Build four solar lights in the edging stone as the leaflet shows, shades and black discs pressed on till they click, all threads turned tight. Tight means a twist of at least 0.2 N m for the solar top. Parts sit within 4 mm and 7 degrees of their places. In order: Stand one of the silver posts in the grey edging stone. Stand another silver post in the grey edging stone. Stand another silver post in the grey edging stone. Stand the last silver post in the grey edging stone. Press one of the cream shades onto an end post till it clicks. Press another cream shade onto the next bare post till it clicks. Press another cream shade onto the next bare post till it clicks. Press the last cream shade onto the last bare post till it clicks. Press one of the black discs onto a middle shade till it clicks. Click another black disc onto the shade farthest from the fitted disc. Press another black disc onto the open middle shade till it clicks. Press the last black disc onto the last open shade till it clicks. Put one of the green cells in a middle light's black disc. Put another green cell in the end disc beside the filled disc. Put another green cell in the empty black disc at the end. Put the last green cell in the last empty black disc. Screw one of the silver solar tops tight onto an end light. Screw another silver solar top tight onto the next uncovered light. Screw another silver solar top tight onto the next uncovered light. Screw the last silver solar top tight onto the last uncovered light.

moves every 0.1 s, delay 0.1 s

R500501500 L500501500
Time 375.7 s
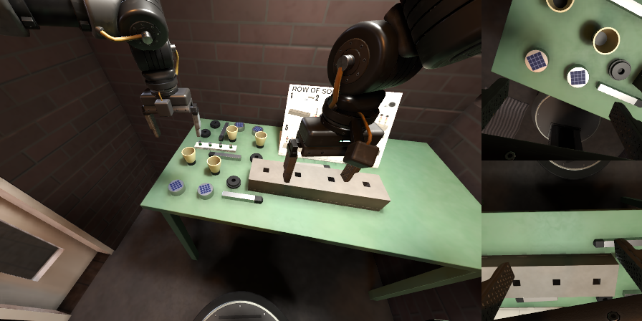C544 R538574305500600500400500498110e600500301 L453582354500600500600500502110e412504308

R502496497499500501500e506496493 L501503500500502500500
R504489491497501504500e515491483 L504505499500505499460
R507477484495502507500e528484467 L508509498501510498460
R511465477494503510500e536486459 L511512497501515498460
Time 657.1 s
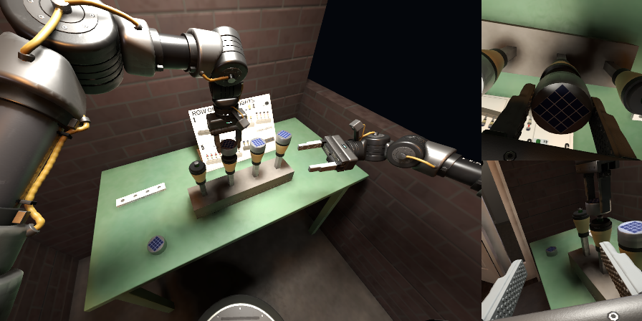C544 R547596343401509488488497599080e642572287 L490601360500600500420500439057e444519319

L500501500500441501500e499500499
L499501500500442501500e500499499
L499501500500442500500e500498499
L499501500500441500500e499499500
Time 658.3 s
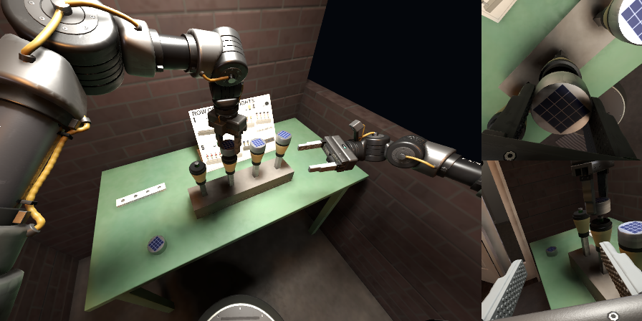C544 R547596343401509488488497599080e642573287 L490602360500600500585500448057e444519319

L499501500
L499503500
L499505501
L500507501
L500507501
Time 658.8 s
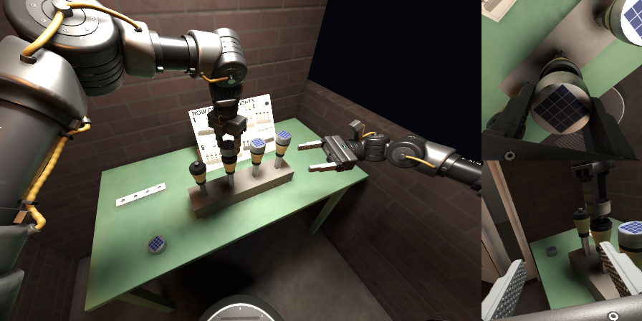C544 R547596343401509488488497599080e642572287 L489603360500600500585500447057e444520319

L500507501
L500507501
L500507501
L500507501
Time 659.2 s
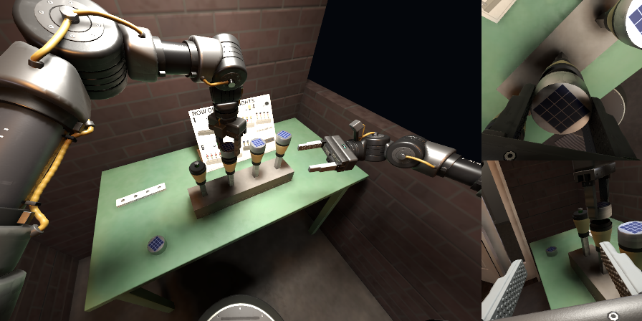C544 R547596343401509488488497599080e642572287 L489605360500600500585500447057e444521320

L500507501
L500507500501500500500
L499507500
L499507499
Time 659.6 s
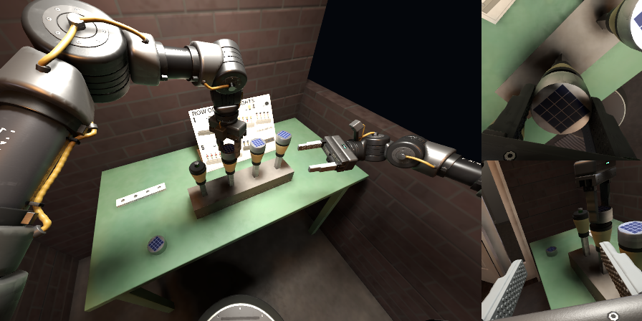C544 R547596343401509488488497599080e642572287 L489608361500600500585500447057e443523321

L499507499
L500506500
hold
hold
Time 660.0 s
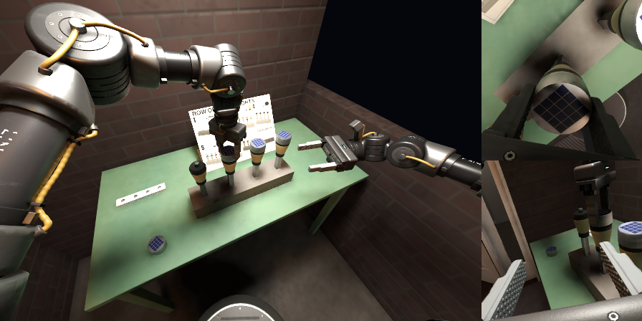C544 R547596343401509488488497599080e642573287 L489609361500600500585500447057e443524321

hold
L500501501
hold
hold
hold
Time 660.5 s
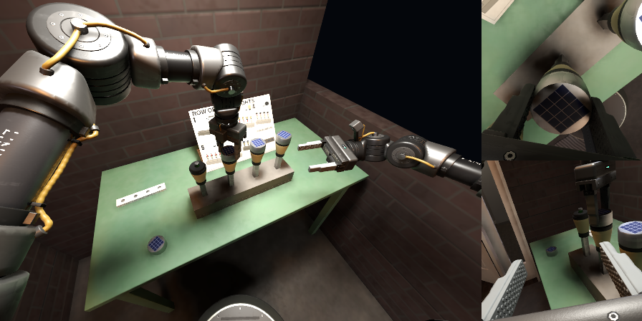C544 R547596343401509488488497599080e642573287 L489609361500600500585500447057e444524321

L499501500
hold
L499501500500503500500
L500502500500522500500
L500502500500543500500
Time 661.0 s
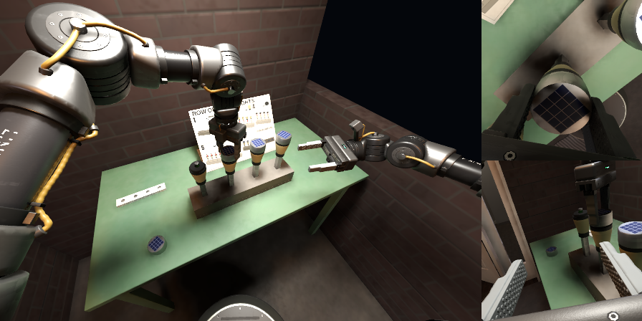C544 R547596343401509488488497599080e642572287 L489609361500600500579500439057e444523321

L500502500501556500500
L500502500501558500500e506485493
L500502500500559500500
L500502500500559500500
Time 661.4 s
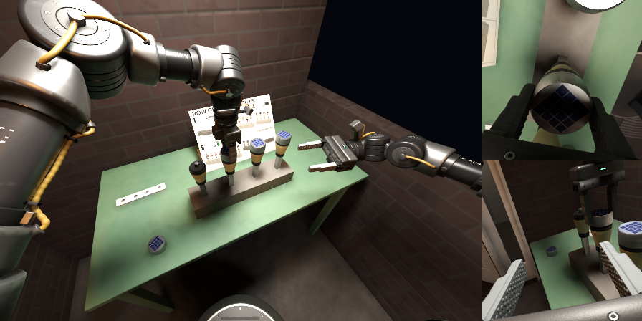C544 R547596343401509488488497599080e642573287 L489609361500600500513500401057e446518319

L500502500501560500500e503492496
L499502501501560500500e500497499
L499502501500559500500e499501501
L499502501500559500500e500500500
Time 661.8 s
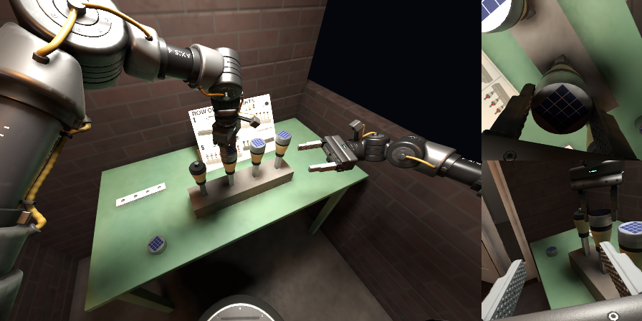C544 R547596343401509488488497599080e642573287 L489609361500600500436500423057e447517318

L500502501500558500500e501499499
L500502500500559500500e500501500
L500502500501559500500e500500500
L499502500501559500500e500499500
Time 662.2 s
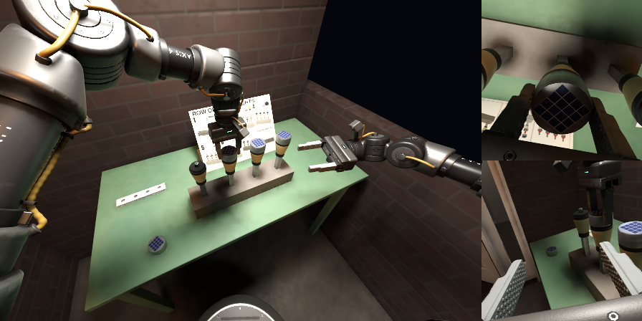C544 R547596343401509488488497599080e642573287 L489609360500600500400500492057e447517318

L499502501500559500500e501499499
L500502501500559500500e500501500
L500502501500559500500e500501500
L500502500500559500500e500500500
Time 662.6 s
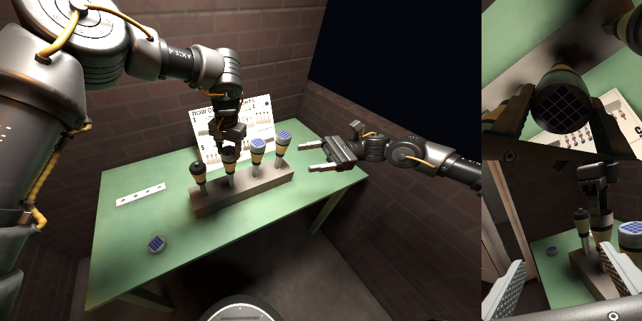C544 R547596343401509488488497599080e642572287 L489609361500600499420500559057e447517318

L500502500501559500500e500499500
L500502500501559500500e500499500
L500502501500560500500e500500500
L500502501500560500500e500500500
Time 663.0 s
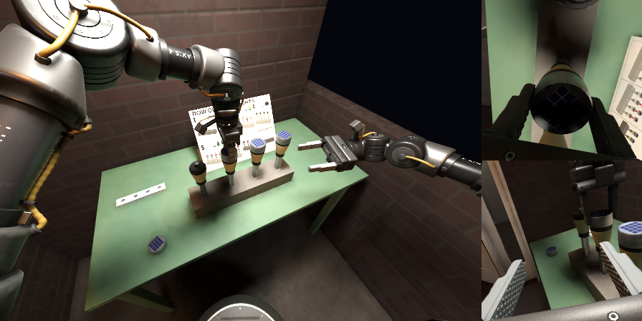C544 R547596343401509488488497599080e642573287 L489610361500600500488500599057e447517318

L500502501500559500500e500499499
L500502500501559500500
L500502500501559500500
L500502500500556500500
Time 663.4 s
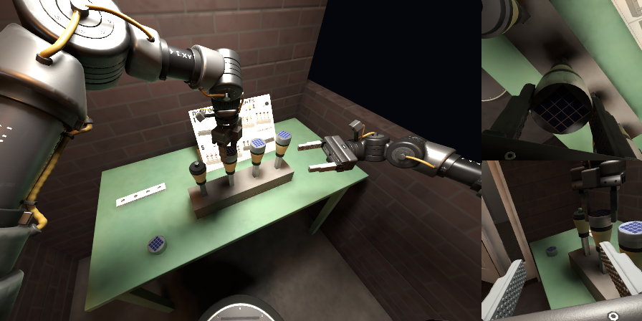C544 R547596343401509488488497599080e642573287 L489610361500600500564500577057e448515316

L500502501500537500500
hold
hold
hold
